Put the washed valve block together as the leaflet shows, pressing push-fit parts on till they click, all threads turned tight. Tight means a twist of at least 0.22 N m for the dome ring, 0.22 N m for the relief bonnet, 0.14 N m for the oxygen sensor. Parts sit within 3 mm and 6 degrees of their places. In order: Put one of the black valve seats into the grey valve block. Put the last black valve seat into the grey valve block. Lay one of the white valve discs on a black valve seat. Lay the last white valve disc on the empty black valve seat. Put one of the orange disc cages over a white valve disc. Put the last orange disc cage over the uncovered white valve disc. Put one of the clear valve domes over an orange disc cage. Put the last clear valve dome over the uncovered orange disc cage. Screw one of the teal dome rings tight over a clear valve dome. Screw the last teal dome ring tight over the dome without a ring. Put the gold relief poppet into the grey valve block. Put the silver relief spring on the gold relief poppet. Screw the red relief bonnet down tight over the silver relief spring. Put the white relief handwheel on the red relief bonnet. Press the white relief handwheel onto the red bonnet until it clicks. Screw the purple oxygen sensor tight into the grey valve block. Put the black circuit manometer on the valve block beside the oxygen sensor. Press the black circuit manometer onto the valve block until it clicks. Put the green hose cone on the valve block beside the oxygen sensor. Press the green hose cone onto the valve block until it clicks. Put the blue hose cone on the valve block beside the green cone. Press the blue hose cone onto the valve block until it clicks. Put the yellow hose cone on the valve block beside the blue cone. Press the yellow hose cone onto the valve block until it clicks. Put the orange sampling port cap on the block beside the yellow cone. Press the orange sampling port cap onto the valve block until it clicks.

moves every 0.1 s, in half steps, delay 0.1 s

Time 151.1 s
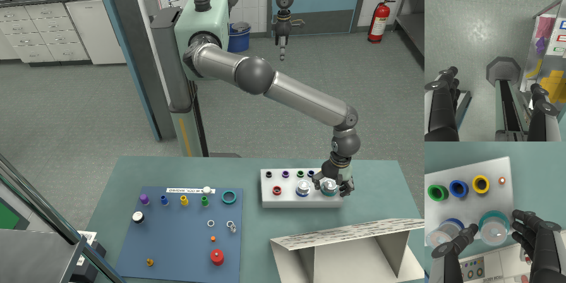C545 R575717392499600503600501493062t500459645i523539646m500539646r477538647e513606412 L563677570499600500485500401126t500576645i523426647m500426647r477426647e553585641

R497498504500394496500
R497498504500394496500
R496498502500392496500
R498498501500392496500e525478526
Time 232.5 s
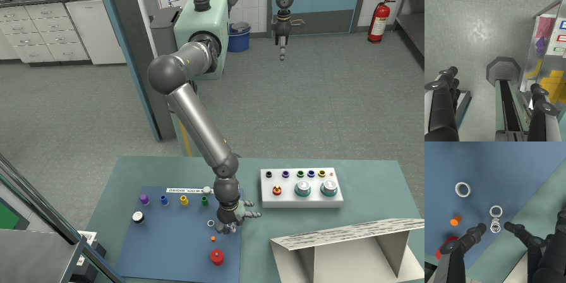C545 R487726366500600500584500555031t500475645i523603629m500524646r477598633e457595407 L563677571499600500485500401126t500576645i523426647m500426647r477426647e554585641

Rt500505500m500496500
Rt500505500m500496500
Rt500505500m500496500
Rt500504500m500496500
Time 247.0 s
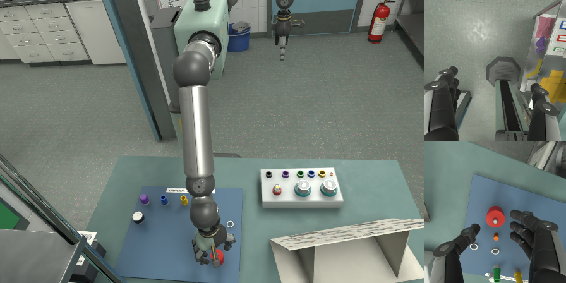C545 R472716342500600500403500474054t500463645i523535647m500535647r477535647e473593406 L563677570499600500485500401126t500576645i523426647m500426647r477426647e554585641

R497522499
R498530501
R500532500
R499526503
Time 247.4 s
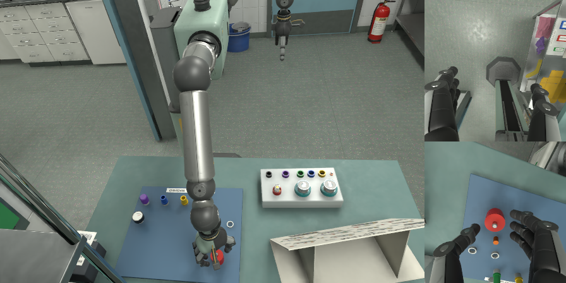C545 R472721342500600500403500474054t500463645i523535647m500535647r477535647e473597404 L563677570499600500485500401126t500576645i523426647m500426647r477426647e554585641

R499516503
R499508503
hold
hold
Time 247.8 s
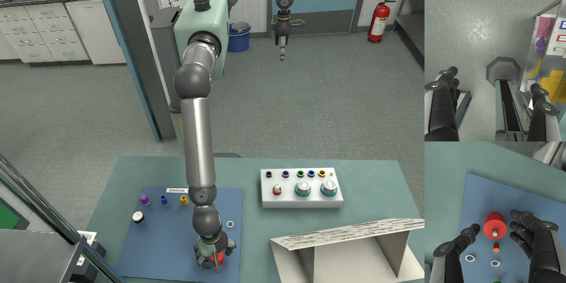C545 R472725341500600500403500474054t500463645i523535647m500535647r477535647e473600403 L563677570499600500485500401126t500576645i523426647m500426647r477426647e554585641

Rt500502500i500498500m500498500r500498500
Rt500505500i500495500m500495500r500495500
Rt500505500
Rt500505500i500495500m500495500r500495500
Rt500505500i500495500m500495500r500495500
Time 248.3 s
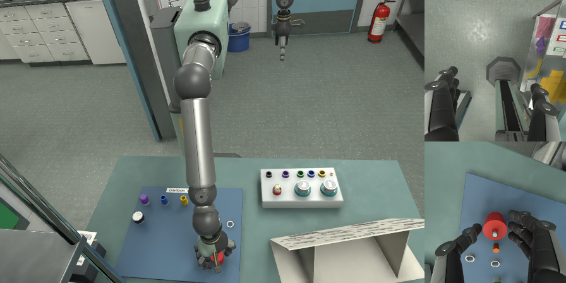C545 R472725341500600500403500474046t500467645i523531647m500531647r477531647e473600403 L563677570499600500485500401126t500576645i523426647m500426647r477426647e554585641

Rt500505500i500495500m500495500r500495500
Rt500505500i500495500m500495500r500495500
Rt500505500i500495500m500495500r500495500
Rt500501500i500495500m500499500r500495500
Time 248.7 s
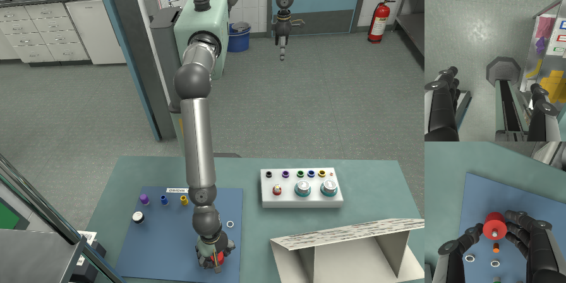C545 R472725341500600500403500474037t500471645i523526647m500526647r477526647e473600403 L563677570499600500485500401126t500576645i523426647m500426647r477426647e554585641

Ri500495500r500495500
Ri500495500r500495500
Ri500495500r500495500
Ri500495500r500495500
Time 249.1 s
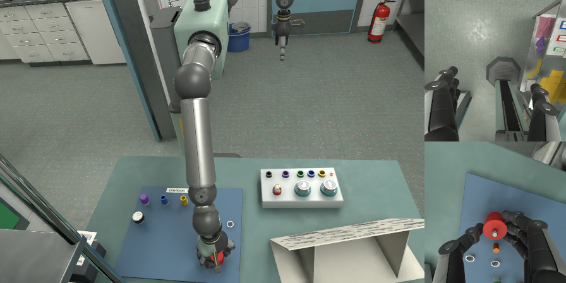C545 R472725341500600500403500474037t500471645i523520647m500526647r477520647e473600403 L563677570499600500485500401126t500576645i523426647m500426647r477426647e554585641

Ri500495500r500495500
Ri500495500r500495500
Ri500495500r500495500
Ri500500499r500495500
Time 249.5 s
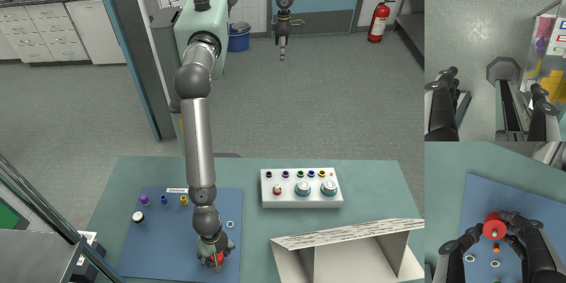C545 R472725341500600500403500474037t500471645i523515647m500526647r477513647e473600403 L563677570499600500485500401126t500576645i523426647m500426647r477426647e554585641

Ri500501500r500495500
Rr500497500
Rt500510497i500494498m500495498r500496498
Rt500517495i500490497m500491498r500493497
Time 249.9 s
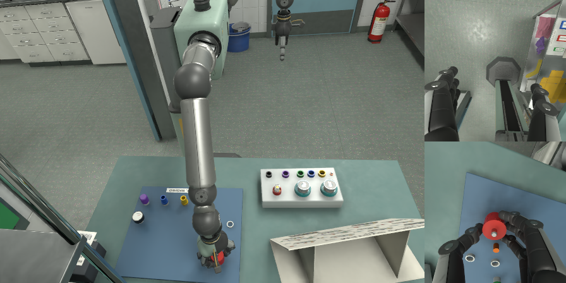C545 R472725341500600500403500474037t500471645i523515647m500526647r477510647e473600403 L563677570499600500485500401126t500576645i523426647m500426647r477426647e554585641

Rt500516495i500491497m500492498
Rt500517495i500492497m500491498r500492496
hold
Ri500492497
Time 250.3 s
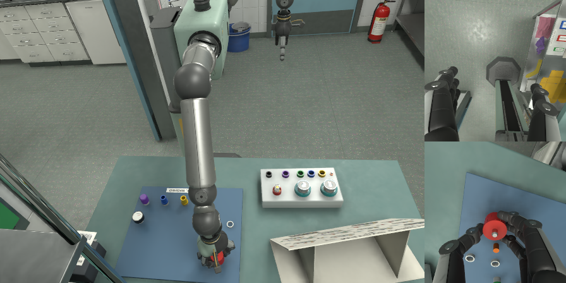C545 R472725341500600500403500474033t500473645i523513646m500524646r477510646e473600403 L563677570499600500485500401126t500576645i523426647m500426647r477426647e554585641

Rt500517494
Ri500491497r500491496
R500496504t500518494m500490498
R504484509500498500500m500489497
R512472516500494500500t500519493
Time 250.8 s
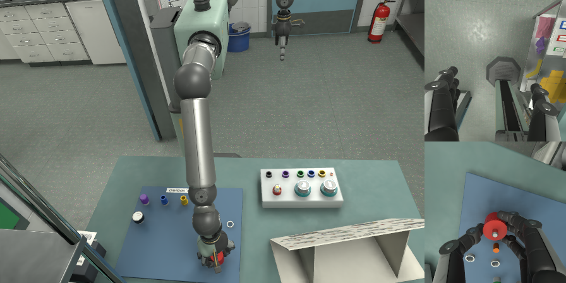C545 R472725342500600500403500474033t500474645i523513646m500525646r477510646e473600403 L563677570499600500485500401126t500576645i523426647m500426647r477426647e554585641

R531470532500478500500i500490496r500490496
R549472552500460500500
R565470567500444500500t500520493m500488497
R576466577499432498500i500496499m500486496r500489495
